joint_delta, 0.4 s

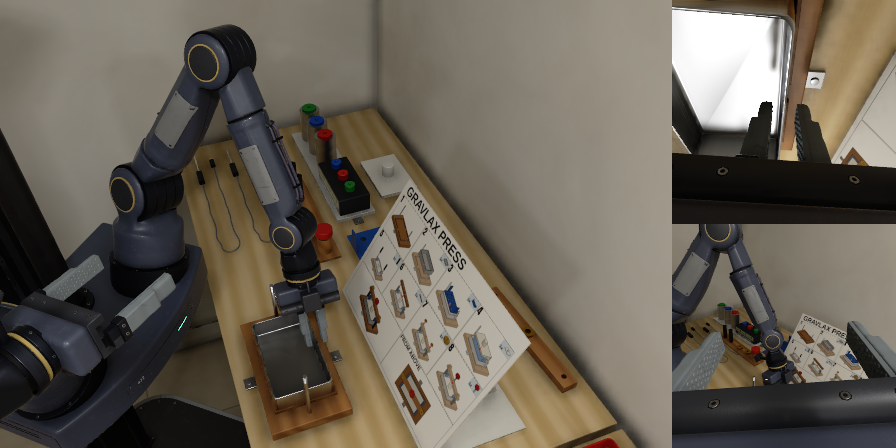R joints -16 -6 -33 102 62 94 66, 357 -175 497, 14 99 -7, 97 -13 19, 110. L joints -13 35 -10 119 4 13 129, 442 111 69, 24 -27 -93, 77 64 1, 20. Torso joints 579. Base. Camera 774 -526 993, -30 68 -67, 93 36 -5

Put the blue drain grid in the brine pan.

R500501500500500500499500 L545397496496378639358536 B500500500
